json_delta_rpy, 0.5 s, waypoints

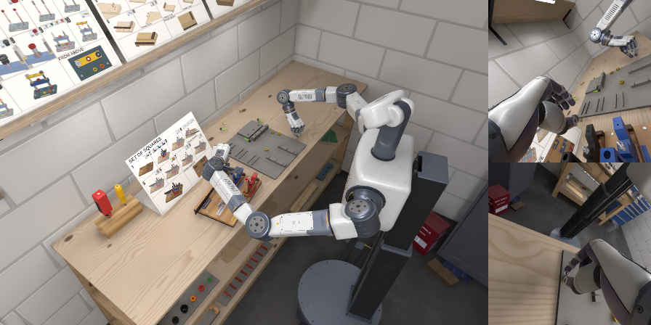R 443 -493 45, 0 0 -100, -84 54 0, 0, tips 14 35 125, 16 56 125, 7 45 64, -10 41 58, -22 41 52. L 671 -83 163, 10 -57 -82, -14 80 -58, 18, tips 15 -31 124, 21 -64 125, 4 -63 125, -12 -64 122, -27 -66 110. Base. Camera 172 970 1253, 26 -67 -70, -93 -36 -1

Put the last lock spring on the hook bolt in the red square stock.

{"right": {"position": {"x": 23.0, "y": 97.2, "z": 29.4}, "rotation": {"roll": 0.3, "pitch": 0.3, "yaw": -29.8}, "thumb": {"thumb_x": 1.7, "thumb_y": 6.9, "thumb_z": -2.6}, "index": {"index_x": 1.1, "index_y": -7.2, "index_z": -2.4}, "middle": {"middle_x": 0.0, "middle_y": -0.1, "middle_z": -0.2}, "ring": {"ring_x": -0.5, "ring_y": 0.6, "ring_z": -0.5}, "little": {"little_x": 0.5, "little_y": -0.8, "little_z": 0.5}}, "left": {"position": {"x": 0.0, "y": 0.2, "z": 0.0}, "thumb": {"thumb_x": 0.0, "thumb_y": -0.1, "thumb_z": 0.0}, "index": {"index_x": 0.0, "index_y": -0.8, "index_z": -0.2}, "little": {"little_x": 0.0, "little_y": -0.1, "little_z": 0.0}}, "base": {"forward": 0.0, "left": -0.1, "turn_left": 0.0}}
